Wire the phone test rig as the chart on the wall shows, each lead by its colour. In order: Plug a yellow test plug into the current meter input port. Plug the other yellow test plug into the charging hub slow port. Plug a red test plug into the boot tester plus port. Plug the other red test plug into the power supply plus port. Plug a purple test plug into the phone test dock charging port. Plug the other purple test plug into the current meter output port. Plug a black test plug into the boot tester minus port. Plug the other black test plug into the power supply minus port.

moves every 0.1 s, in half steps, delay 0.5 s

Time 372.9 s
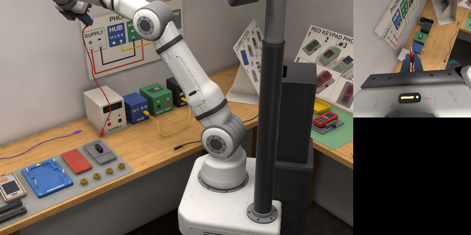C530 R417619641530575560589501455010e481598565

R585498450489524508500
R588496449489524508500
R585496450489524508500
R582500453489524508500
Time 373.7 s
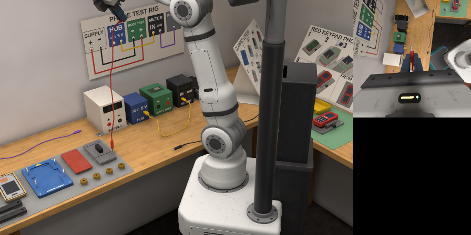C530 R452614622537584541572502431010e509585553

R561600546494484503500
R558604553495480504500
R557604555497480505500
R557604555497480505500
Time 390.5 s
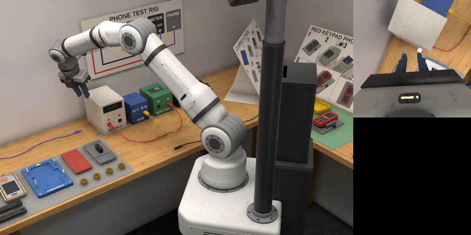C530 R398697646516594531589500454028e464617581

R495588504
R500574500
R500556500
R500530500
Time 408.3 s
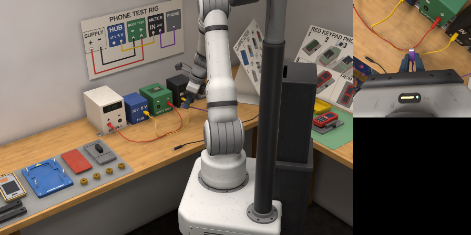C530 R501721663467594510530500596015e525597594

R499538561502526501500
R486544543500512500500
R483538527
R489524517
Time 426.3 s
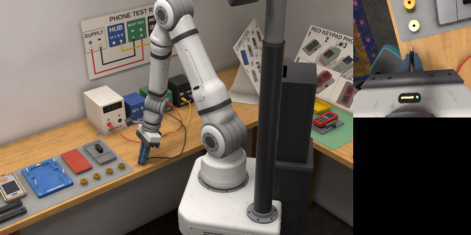C530 R457738590471594483454502589010e495595578

R487468554494546465500
R477486560500552466500
R472498562505554469500
R469502563511552472500
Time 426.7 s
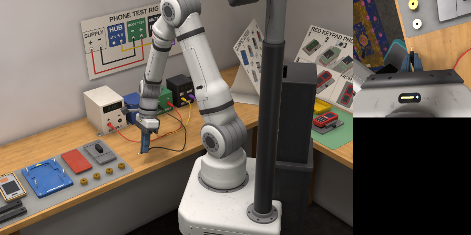C530 R461728591488595471456521587010e500592573

R469502563515552476500
R469502563518552480500
R470502565522552484500
R469502567526552489500
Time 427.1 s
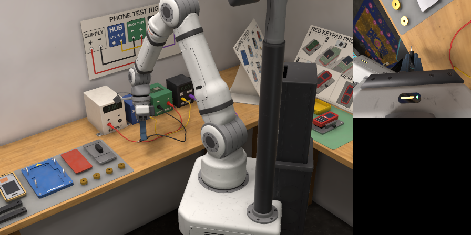C530 R459721601502594467488533594010e498594576

R467502566531552494500
R467502566533552497500
R466506568534552504500
R465512570533548511500
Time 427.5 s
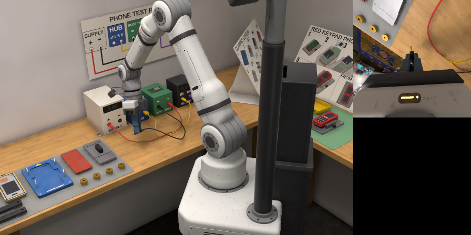C530 R453721614508596473529523593010e492598581

R467526562532536517500
R466538552531520523500
R470542539531508528500
R477534531531502530500
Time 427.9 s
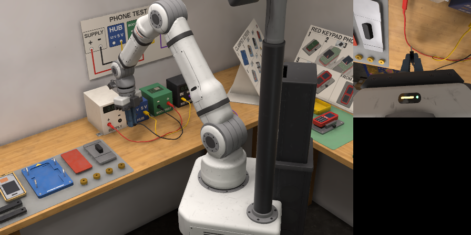C530 R446721628507599491563503578010e489600583

R486518518524500524500
R494506506511498513500
hold
hold
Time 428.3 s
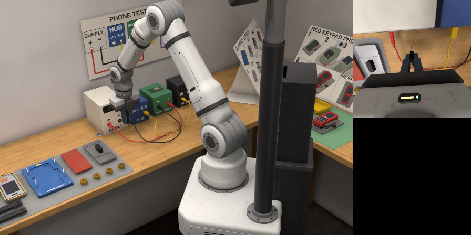C530 R439726641496599512581496558010e487603586

hold
R500500504
R498500508
R495500509502502501500
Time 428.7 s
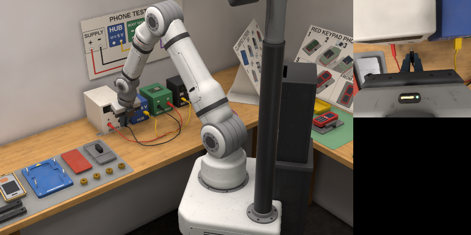C530 R435731645481594528582499557010e487603586

R494500508
R493500510
R491500513
R494500511
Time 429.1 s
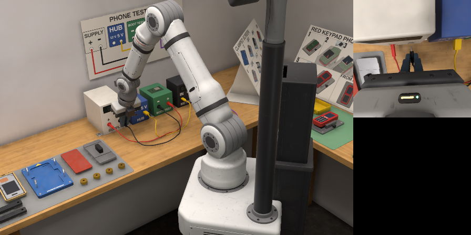C530 R435731646481594528582500558010e487603587

hold
hold
hold
R496500507
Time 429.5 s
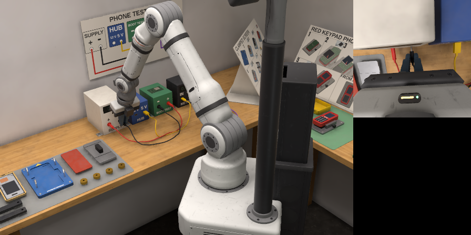C530 R434731648480594529582499557010e486604587

R491500513
R487500520501500503500
R485500524503500504500
R487500520
R489500517
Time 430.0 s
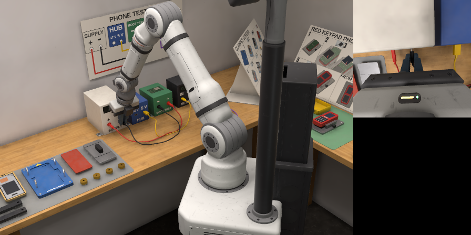C530 R433731648480594529582499557010e486605588

R494500511
R499500502504500502500
R503500499502500501500
R504500497
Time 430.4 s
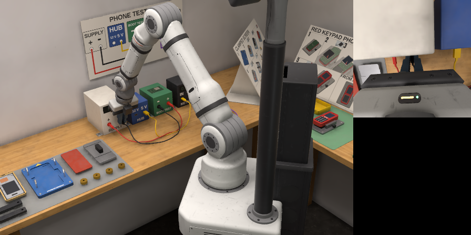C530 R432731650480594528582500557010e485606589

hold
hold
R504500497500500500523
hold
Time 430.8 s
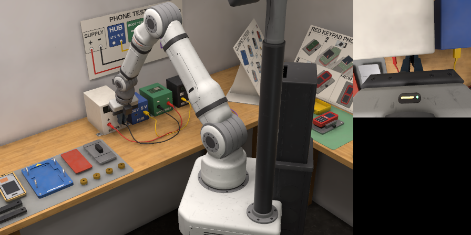C530 R432731650480594528582500557010e485606589

hold
hold
hold
hold
R502486496
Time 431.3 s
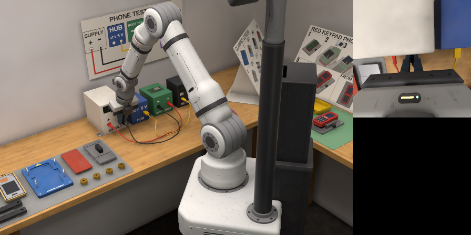C530 R432731650480594529582500558010e485605589

R506464489
R521440491499496497500
R541424499498488492500
R564420520494476486500
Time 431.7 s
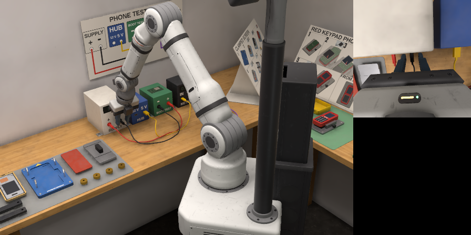C530 R433731650480594529582500557033e486605589

R582426541493464478500
R594434557492458473500
R600438563490456472500
R602436563490454472500
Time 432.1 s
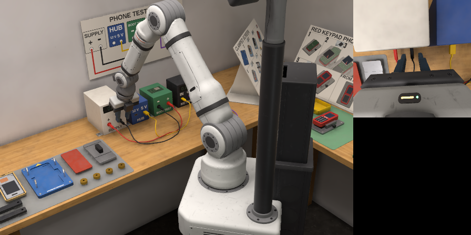C530 R435725648480594528581500558033e489601585

R602436563490454472500
R602436563493454471500
R601436565493454471500
R603436566491454470500
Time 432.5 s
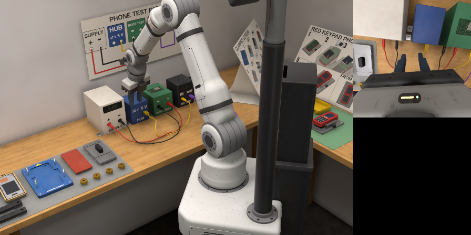C530 R451709655488597521565492575033e500596583

R603436566491454470500
R603436566493454471500
R603436566493456471500
R601438570493454471500
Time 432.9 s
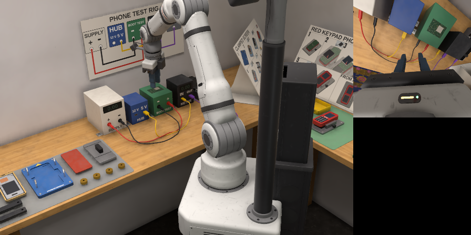C530 R472695668501599512535488593033e507595586

R601444574491452470500
R601456579492450468500
R600476585491448466500
R595490589491448466500
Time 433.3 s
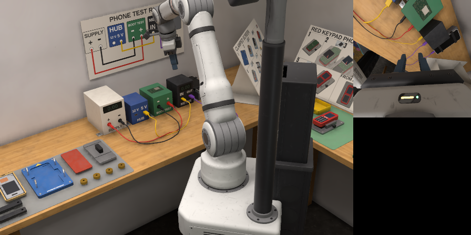C530 R493682681518598509501491600033e512597592

R593496593490446468500
R592496595492446468500
R592496595493446467500
R592496595493446467500
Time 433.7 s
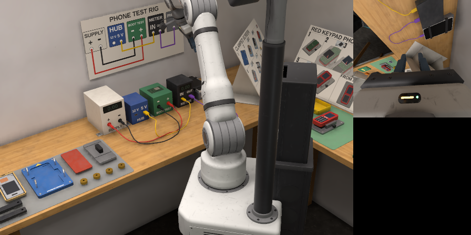C530 R514670696534593512467501594033e515602600

R590496595491446466500
R587498592492448468500
R580506588492454473500
R568514572495464479500
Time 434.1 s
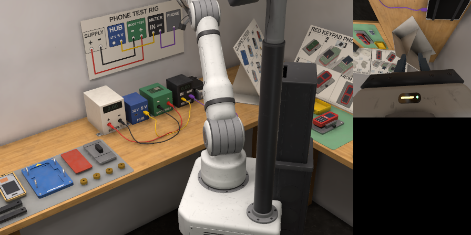C530 R534668714549585521436518575033e519610611

R550524551499480488500
R528522528
R511512513501496498500
hold
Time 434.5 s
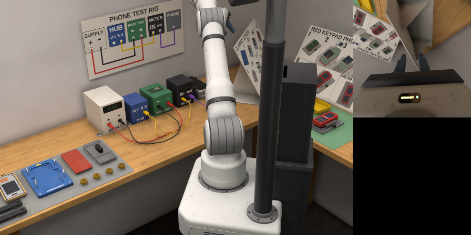C530 R553667733557574535420540545033e525620620

R498500499
hold
R504508505502500501485
R514518512
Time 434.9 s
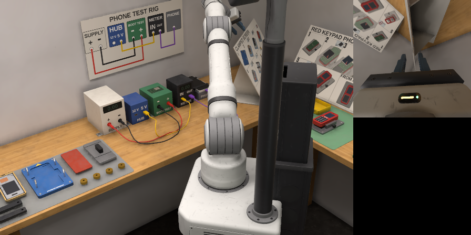C530 R565671744558570542418549531033e530629626

R525532520
R531542528
R532542526
R525532520
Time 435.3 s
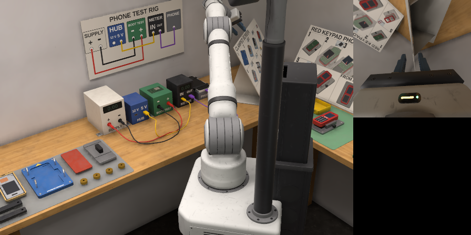C530 R565671745558570543418549530033e530629626

R514518512
R504506505
hold
hold
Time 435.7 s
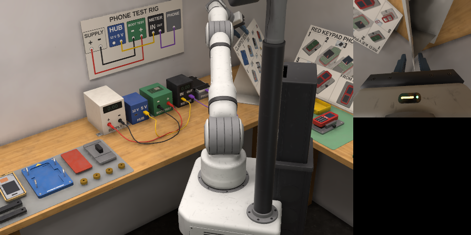C530 R569677748557570543418549530033e532635630

R500500500500502500500
hold
hold
hold
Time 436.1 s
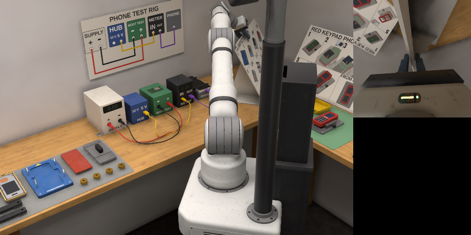C530 R573682751557570543418549530018e534641633

hold
hold
R500500500500500500482
hold
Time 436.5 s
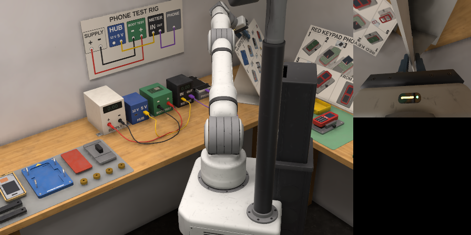C530 R573682751558569543418549531018e534642633

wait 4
R499494497
R501482494502500501500
R499472486
R495468475501502498500
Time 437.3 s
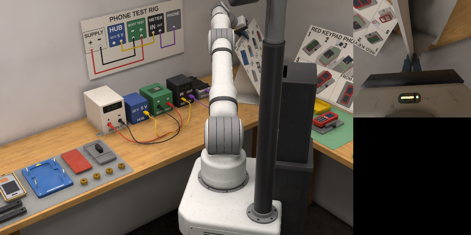C530 R573682751558569543418549531003e534642633

R484468462499506497500
R475466448498510499500
R470464437500514500500
R470462429501514498500
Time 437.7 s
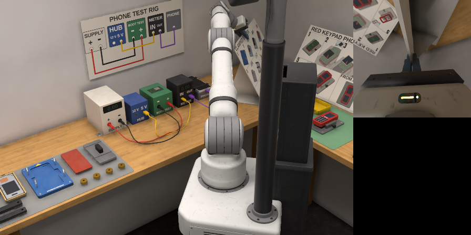C530 R573681751557570543418549531003e534641632

R468468424501516498500
R467474417500516500500
R470482407500518500500
R471490396498520499500
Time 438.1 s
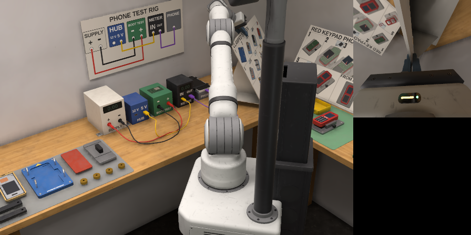C530 R570675744559570541420549534003e532630627

R471496389498522499500
R470498386498520499500
R471498385500520500500
R470500382500518500500
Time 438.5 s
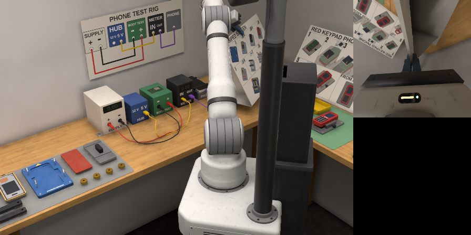C530 R564669728564569534424549543003e528615616

R469504384498518499500
R469504384498518499500
R468504386498518499500
R467504387498516499500
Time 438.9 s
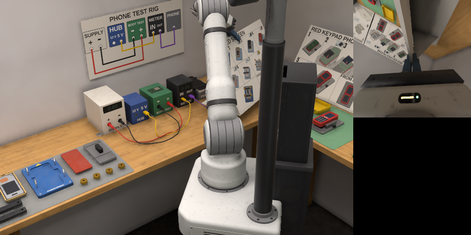C530 R557668706568569525431549553003e524602602

R459506394498514499500
R446508406500510500500
R437510414500508500500
R433510417498506499500
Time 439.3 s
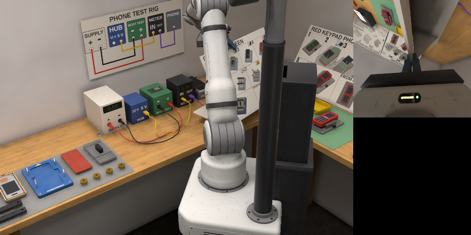C530 R551668682570569516438548562003e522593587

R433510417498506499500
R432510419498506499500
R433510421498506499500
R434512424498506499500
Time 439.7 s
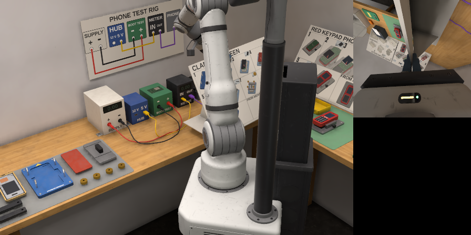C530 R542670660572569509445548568003e521588574

R435514431
R436514441500502500500
R437514448
R438516451497502501500
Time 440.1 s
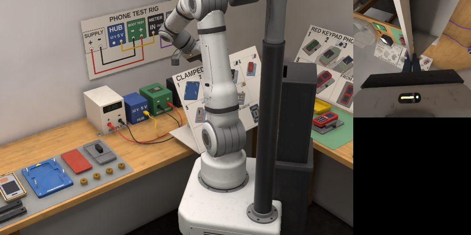C530 R529672643572569506447548570003e519585565

R442516456
R451514465498500499500
R461512475
R472512480
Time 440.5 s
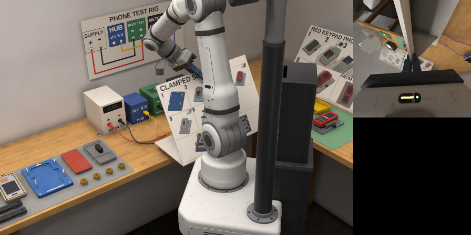C530 R515675628572569504449548572003e516585560

R483508489
hold
R498500499
hold
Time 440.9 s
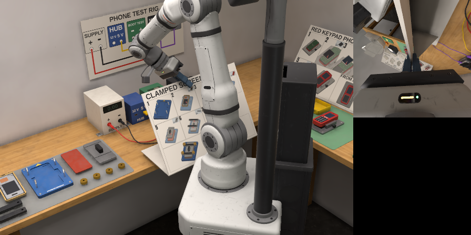C530 R504678619572570503450548572003e513585560

hold
R492498507496500495500
R483498516490502493500
R476500524487502491500
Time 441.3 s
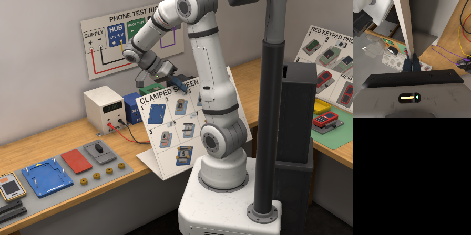C530 R500680617572570503449548572003e511585560

R473500529485500490500
R472500531486498488500
R473502533486500488500
R478502529489500492500
R482502525492500494500
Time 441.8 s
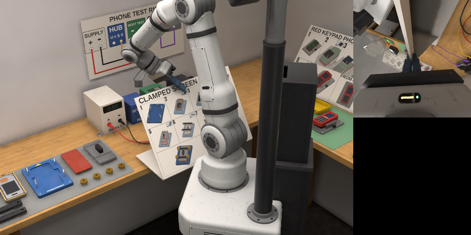C530 R498680618573568501451552570003e508587563

R487500520
R487500520499500497500
R484500526
R480500530
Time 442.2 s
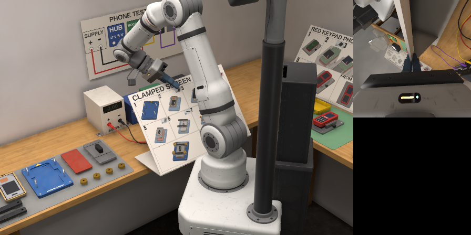C530 R492680624578562494455562564003e500592572

R477500535
R475500539
R473500542
R471500541
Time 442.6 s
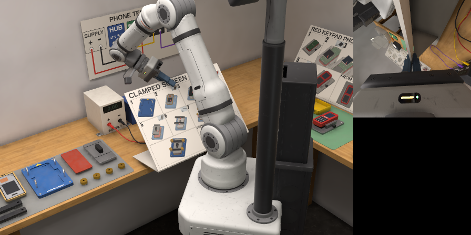C530 R489681629580560491457566562003e496595577

R470500543
R470500543
R472500544
R472500544
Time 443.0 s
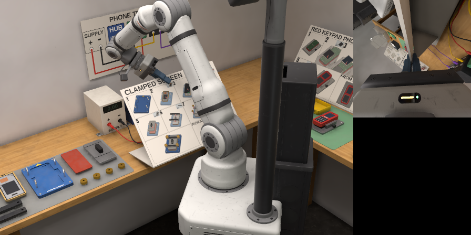C530 R484681636579560491457566562003e492598582

R472500544
R470502543
R472502540
R476502537
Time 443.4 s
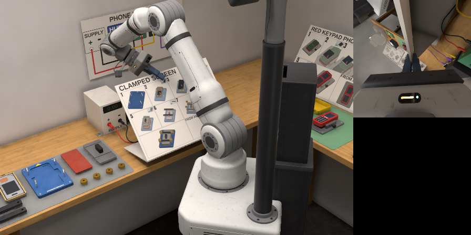C530 R478681645580560491457566561003e487604588

R478502533
R480502530
R484502526
R488502518
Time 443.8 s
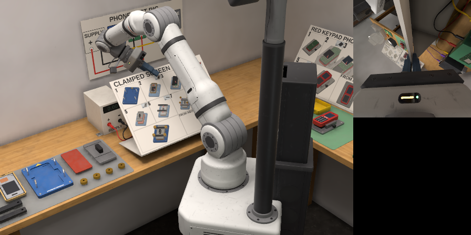C530 R472681654580560491457566561003e482611594

R492502514
R495502509
R496502507
hold
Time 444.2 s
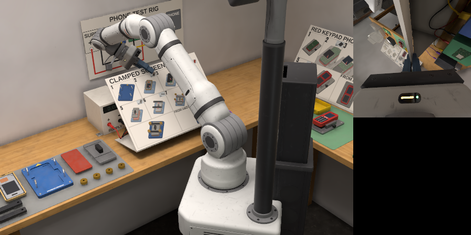C530 R467681660580559490458567561003e479618599

hold
R501502498505498503500
R503502495509498505500
R506502489512500507500
